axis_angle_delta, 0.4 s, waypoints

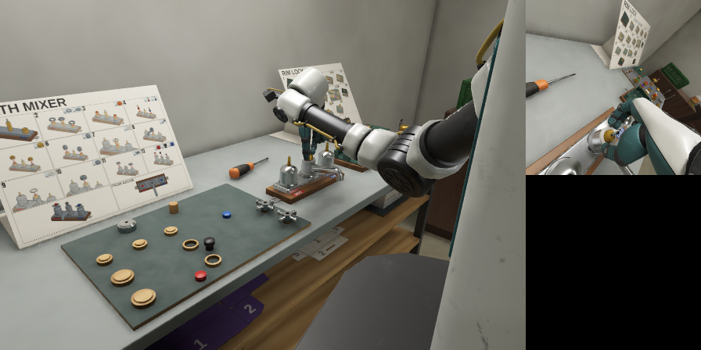R 467 -646 102, -1 -2 -100, 22 -97 2, 34, tips 15 22 124, 24 71 125, 6 72 125, -10 40 66, -21 39 59. Base. Camera 79 219 434, 48 -78 -39, -85 -53 2

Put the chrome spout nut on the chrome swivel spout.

position: 2.1 4.3 4.7; rotation: 0.08 -0.09 0.99 5.0; gripper: 4.8; thumb: 0.0 -0.7 0.0; index: 0.0 0.7 0.0; middle: 0.0 0.7 0.0; ring: 0.0 -0.1 0.0; little: 0.0 0.0 0.0
base: 0.0 -0.1 0.0
